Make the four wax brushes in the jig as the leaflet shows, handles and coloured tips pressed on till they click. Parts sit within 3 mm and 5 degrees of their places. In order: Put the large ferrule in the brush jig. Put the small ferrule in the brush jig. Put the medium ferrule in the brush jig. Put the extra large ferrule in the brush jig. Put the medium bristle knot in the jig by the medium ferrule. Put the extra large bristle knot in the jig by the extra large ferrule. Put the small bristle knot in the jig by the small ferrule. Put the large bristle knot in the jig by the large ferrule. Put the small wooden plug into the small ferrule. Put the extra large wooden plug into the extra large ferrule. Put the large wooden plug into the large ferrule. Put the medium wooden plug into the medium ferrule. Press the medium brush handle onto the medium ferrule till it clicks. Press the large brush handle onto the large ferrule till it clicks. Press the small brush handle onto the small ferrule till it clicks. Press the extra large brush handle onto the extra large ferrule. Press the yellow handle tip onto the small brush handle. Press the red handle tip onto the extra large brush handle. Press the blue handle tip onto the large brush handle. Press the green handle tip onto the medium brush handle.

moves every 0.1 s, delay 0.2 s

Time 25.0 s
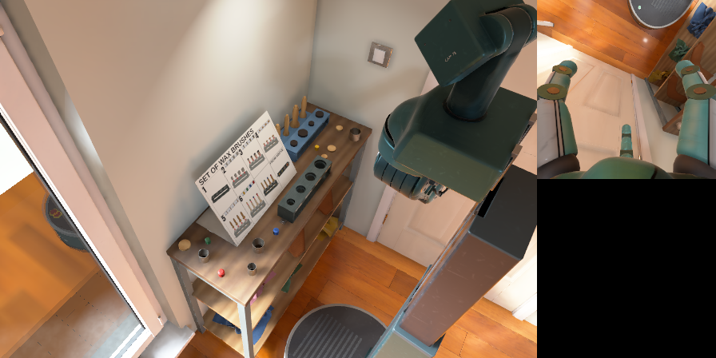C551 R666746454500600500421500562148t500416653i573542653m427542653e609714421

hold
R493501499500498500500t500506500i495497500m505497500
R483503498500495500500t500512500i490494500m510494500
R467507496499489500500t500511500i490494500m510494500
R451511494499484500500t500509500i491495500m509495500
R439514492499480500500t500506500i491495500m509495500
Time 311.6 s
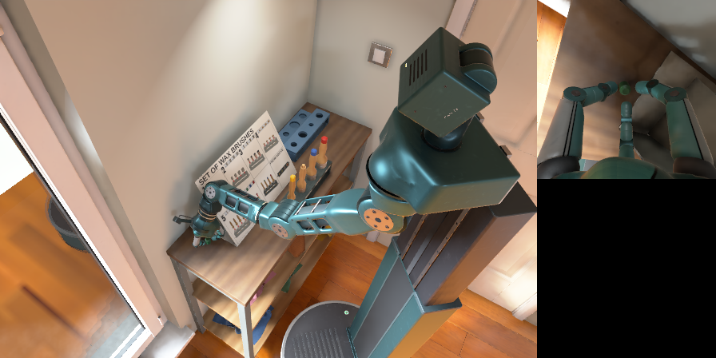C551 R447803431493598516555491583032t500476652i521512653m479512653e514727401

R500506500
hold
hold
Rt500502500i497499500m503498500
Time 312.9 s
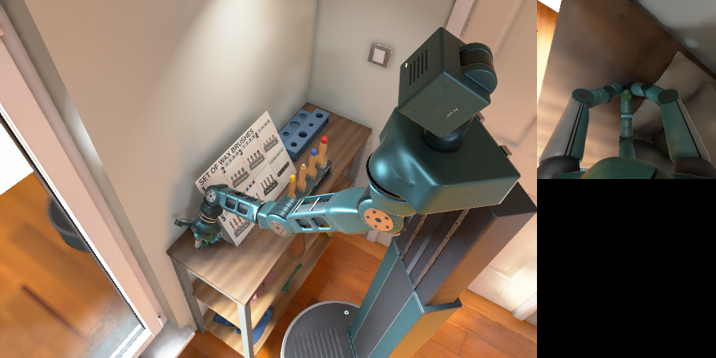C551 R447806431492598516555491583016t500483652i514508652m487508653e513726402

R500499500t500520489
R501494498502498501500m525486482
R503488496504495502500
R508487488507489503500
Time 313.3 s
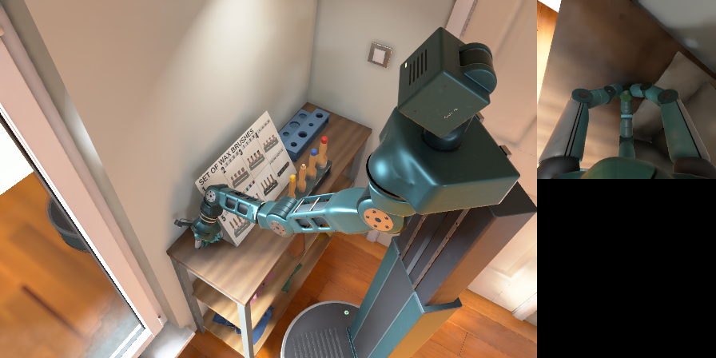C551 R447806431492598516555491583013t500485652i513508652m488507652e513726402

R514490482510483504500
R521494476512477503500
R525495475513473502500
R527497477514471500500
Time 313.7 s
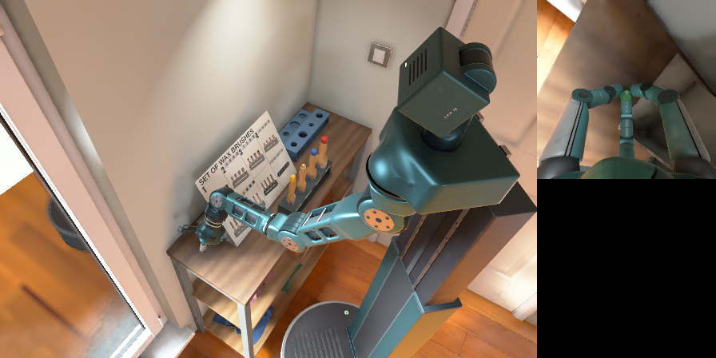C551 R451801426484596525540484590013t500485652i513508652m488507652e521735394

R528499481514470498500
R527500487514470497500
R526501493513470496500
R526502500513471494500
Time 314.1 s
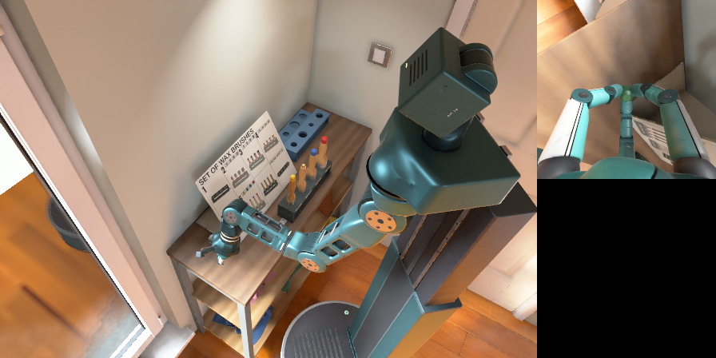C551 R463800417470589534496463593013t500485652i513508652m488507652e537745382

R526502508514471492500
R525501515514471491500
R523500519513471491500
R522499524513472490500
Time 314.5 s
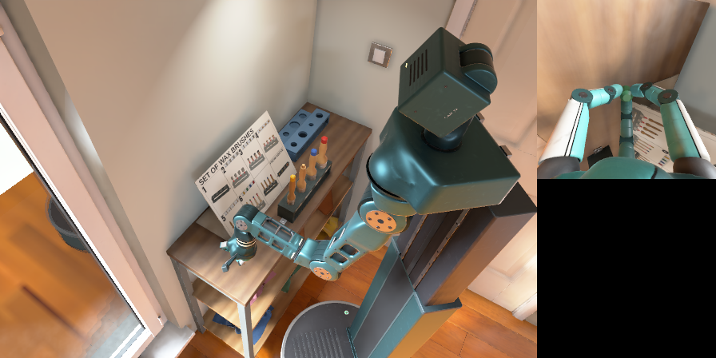C551 R473800419464585537456449574013t500485652i513508652m488507652e544747379

R522498528513472489500
R521496532512472488500
R520494534511472487500
R518490536510472486500
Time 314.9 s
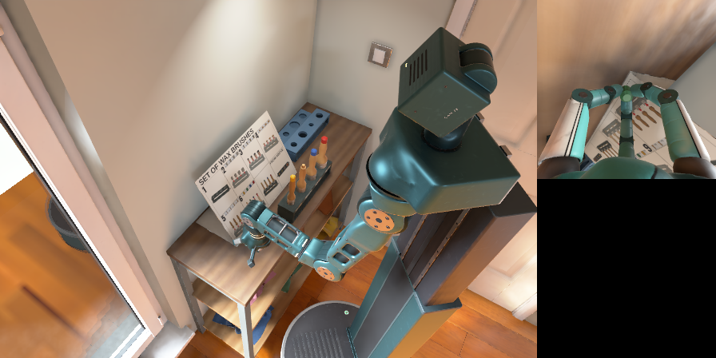C551 R482799430461585536424448540013t500485652i513508652m488507652e546748380

R517486538510471485500
R515480539508471485500
R515474538506472484500m524486483
R513466538504472483500
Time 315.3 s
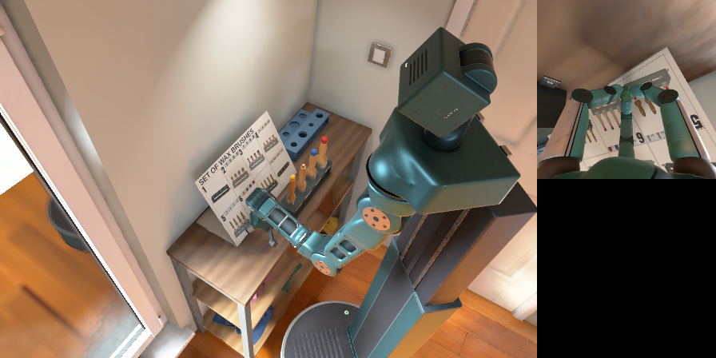C551 R490794445465588531407463499013t500485652i513508652m488507652e544747384

R513461536503472482500
R513455534500472482500
R515452532497473482500
R519448530495473483500
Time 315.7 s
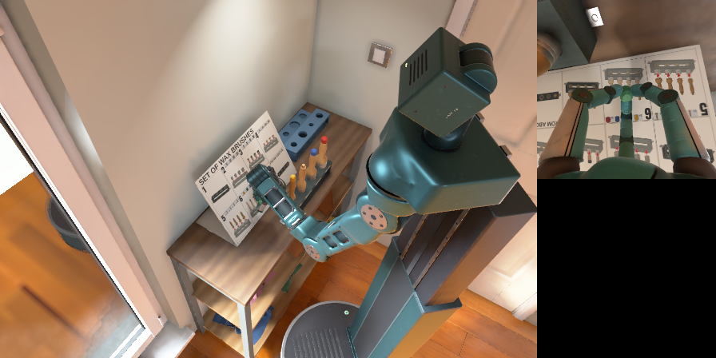C551 R496781458474594524408483466013t500485652i513508652m488507652e539744392

R525447528494472483500
R534449525494471485500
R541455523493471487500
R546463519493471489500
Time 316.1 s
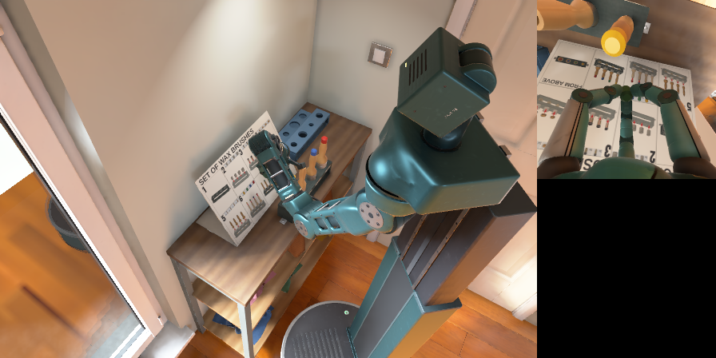C551 R505760470491599509426499433013t500485652i513508652m488507652e533736405

R546472516493473491500
R538483511494477494500
R528491507495482496500
R517497503497486497500
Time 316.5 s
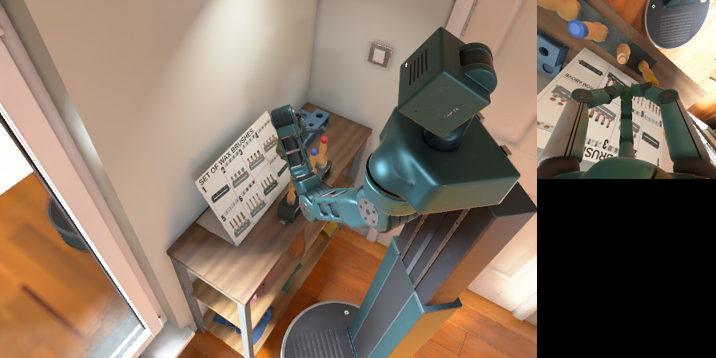C551 R525745477504600497460499408013t500485652i513508652m488507652e538730418

R511500502498489498500
R507502501498491498500
R505502501498493499500
R502503501498494499500
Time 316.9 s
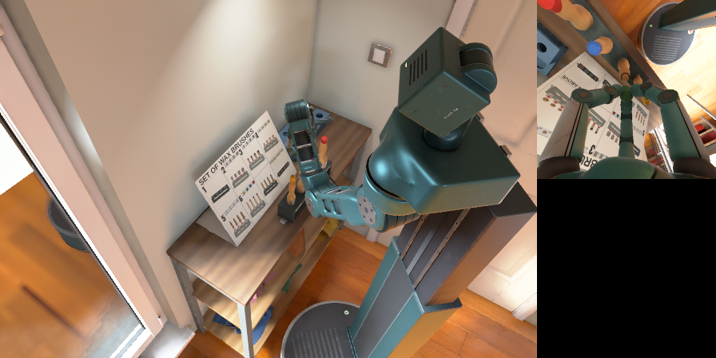C551 R531745478508600494475497403013t500485652i513508652m488507652e541730419

R502503500498494499500
R501505500
R500506500t500520488i476485483
Ri476485483m523485484
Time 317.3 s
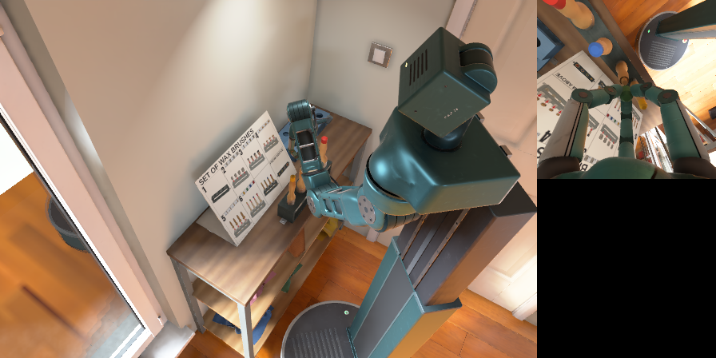C551 R532746478510599492484494402013t500485652i513508652m488507652e542730419

hold
hold
R500507499
R500513498501499499500
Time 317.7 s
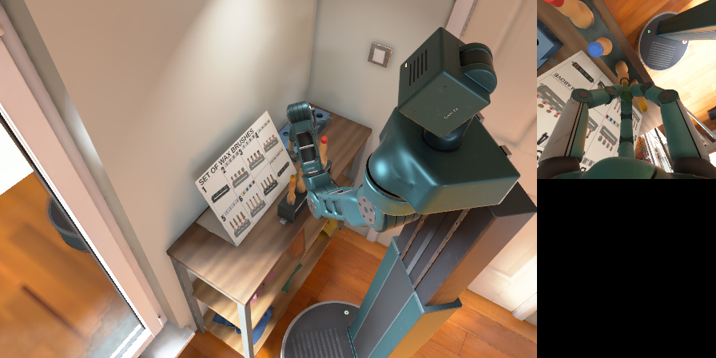C551 R531747478510599492484494402013t500485651i513508652m488507652e542731418

R500515498
R500513499
R500512499
R500511499
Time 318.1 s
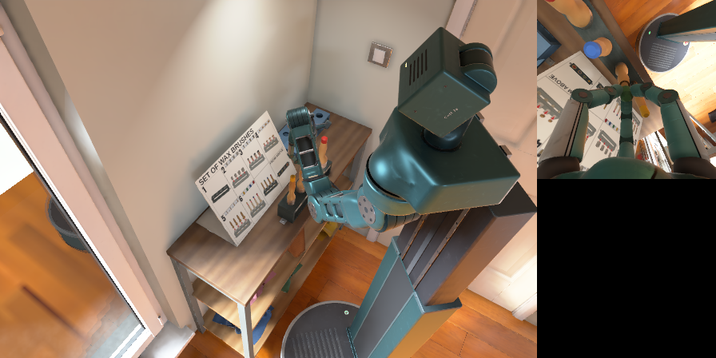C551 R531753478511599493484495401013t500485651i513508652m488507652e543733415

R500509500
R500509500501500500500
R500509500
R500509500
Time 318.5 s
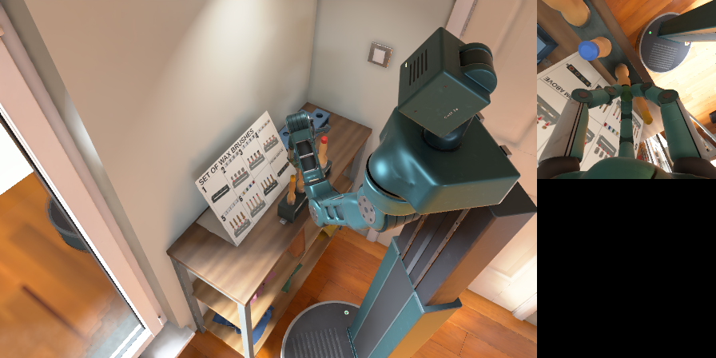C551 R532757478511599494484495401013t500485651i513508652m488507652e544735413

hold
hold
hold
R499504500t500515493i482489489m518488489
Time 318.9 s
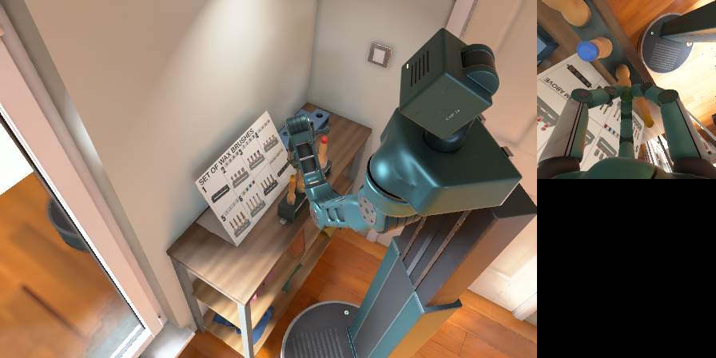C551 R532757478511599495484497401013t500485651i513507651m488507652e544735413

R500501499t500505498i493496497m507496497
R500500499t500499500i500500501m499500500
R500501500i501500500
Rt500499499i501501499m499501499
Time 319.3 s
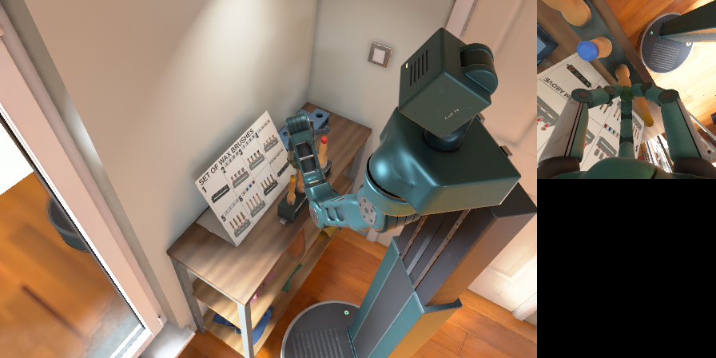C551 R531757478511599494484496401015t500483652i514508652m487508652e544735413

Rt500498500i501501499m498501500
R500499500t500495500i504502499m494503500
R500496500t500493501i505503501m494504501
R500489500t500496501
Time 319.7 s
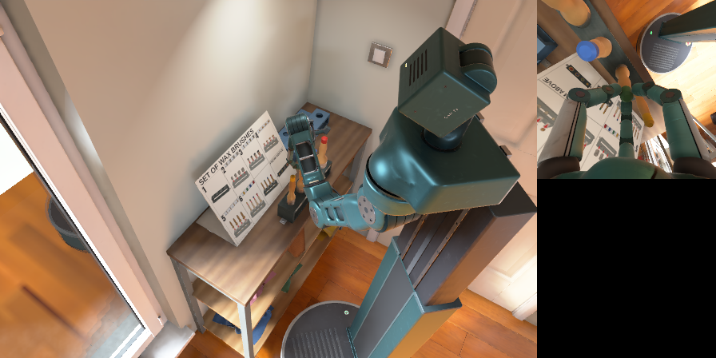C551 R531757478511599494484496401021t500481651i516509651m484509652e544735413

R500482499
R502473492503500502500
R505466484508500505500
R509467473513500509500
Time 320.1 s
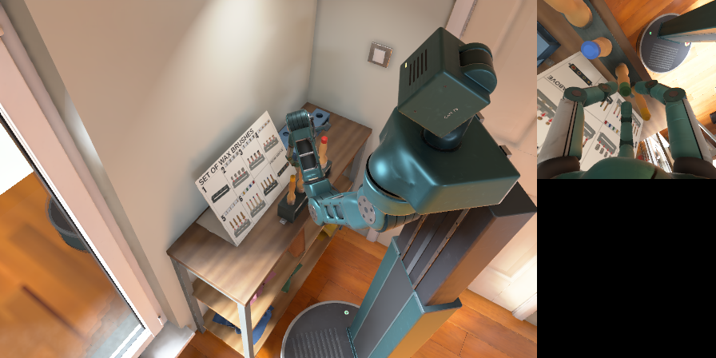C551 R532750477510599495484497401030t500476652i520512653m480512652e543734415

R511472466516500511500
R510481469514500509500
R507488478510500506500
R503495490504499503500
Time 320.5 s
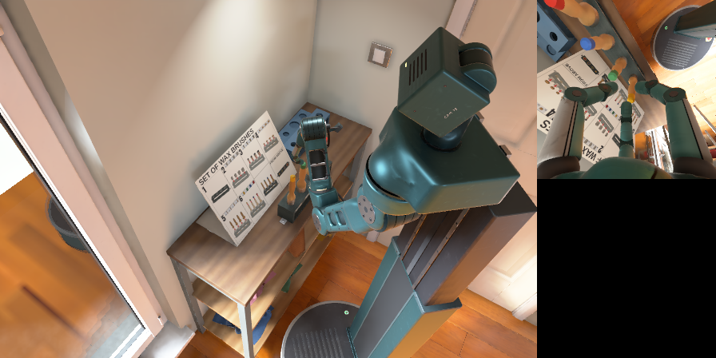C551 R535739466497599516484515403030t500477652i520512653m480512652e547740406

hold
R500500501500500500500
hold
R500500499
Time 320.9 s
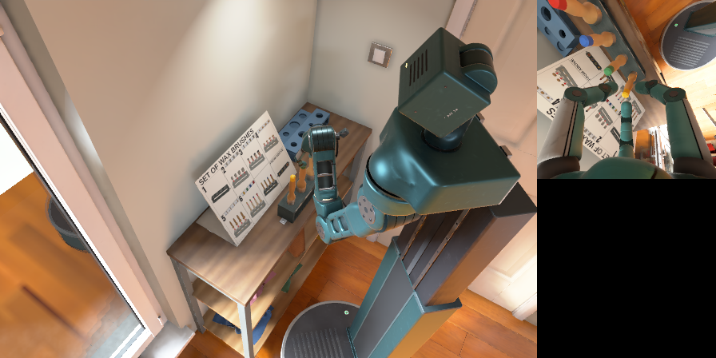C551 R535737463494598520484519403030t500477652i520512653m480512652e548741404

hold
hold
hold
hold
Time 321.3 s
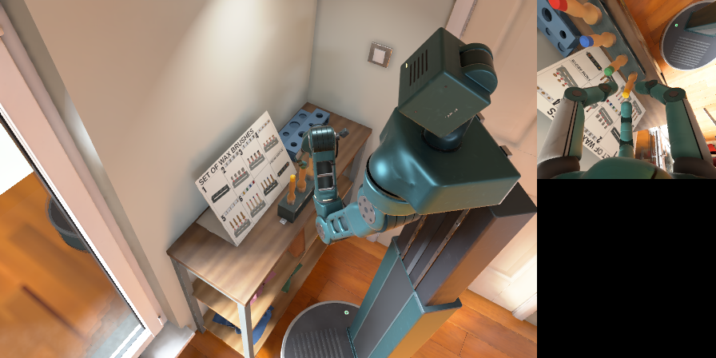C551 R536737463494598520484519403030t500477652i520512653m480512652e548741404

hold
hold
hold
hold
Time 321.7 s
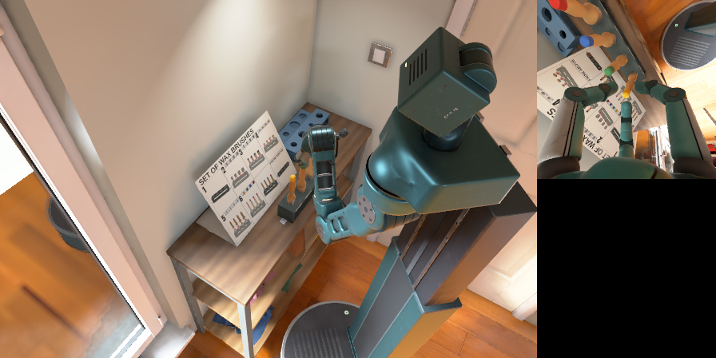C551 R536737463495598520484519403030t500477652i520512653m480512652e548741404

hold
hold
hold
hold
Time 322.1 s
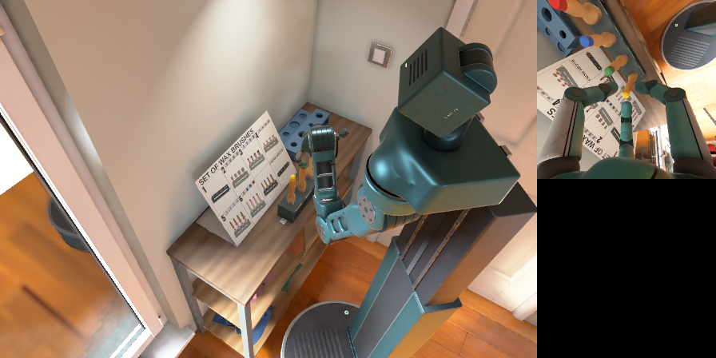C551 R535737463495598520484519403030t500477652i520512653m480512652e548741404

hold
hold
hold
hold
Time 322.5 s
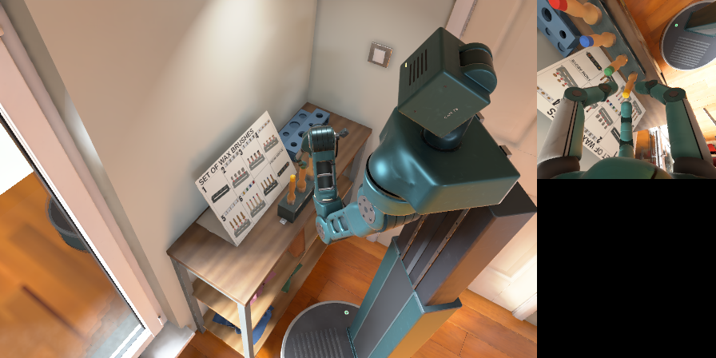C551 R535737463495598520484519403030t500477652i520512653m480512652e548741404

done
